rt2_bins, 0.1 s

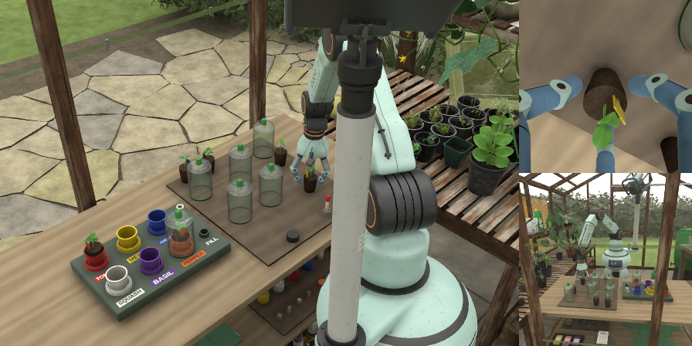R 437 -264 61, 0 1 -100, 99 13 0, 49, tips 0 -33 146, 28 16 147, -28 16 147. Base. Camera -423 753 1076, 58 -55 -60, -68 -73 1

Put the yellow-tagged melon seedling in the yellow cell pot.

0 128 128 128 128 128 128 182 128 130 128 126 127 128 130 127 128 128 128 128
